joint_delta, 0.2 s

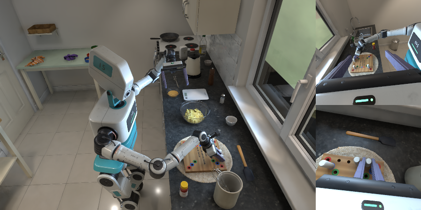R joints 77 16 -74 70 -130 69 43, 704 -63 962, 59 11 -80, 18 -98 0, 20. L joints 73 66 -20 105 -51 85 -22, 398 204 1312, 26 -87 -43, -96 -27 -4, 128. Torso joints 374. Base. Camera 477 -928 2019, -14 78 -61, 99 15 -4

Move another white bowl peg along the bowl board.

R509500504503506509498480 B500500500
